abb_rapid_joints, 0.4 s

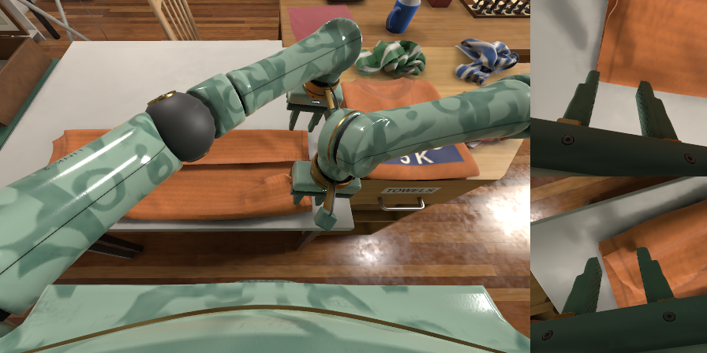R joints 94 35 -102 134 98 -91 129, 345 -92 806, 1 11 -99, 2 99 11, 38. L joints 81 -19 -68 45 94 -124 100, 546 -93 808, 2 12 -99, 1 99 12, 40. Torso joints 228. Base. Head 0 63. Camera 178 0 1241, 45 0 -89, 0 -100 0
T_ROB_R: MoveAbsJ [94.4,35.4,-102.5,133.9,98.3,-91.2,128.8], vmax, fine, tool0;
T_ROB_R: g_MoveTo 38.1;
T_ROB_L: MoveAbsJ [81.0,-18.8,-67.7,45.3,93.5,-124.2,100.5], vmax, fine, tool0;
T_ROB_L: g_MoveTo 39.6;
Set_torso [228.4];
Set_base [0.0,0.0,0.0];
Set_head [0.1,63.0];

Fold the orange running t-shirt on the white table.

T_ROB_R: MoveAbsJ [93.2,36.3,-103.1,134.1,96.5,-90.9,128.3], vmax, fine, tool0;
T_ROB_L: MoveAbsJ [80.6,-20.6,-68.2,42.2,91.3,-121.4,98.2], vmax, fine, tool0;
Set_base [0.0,-0.1,0.0];
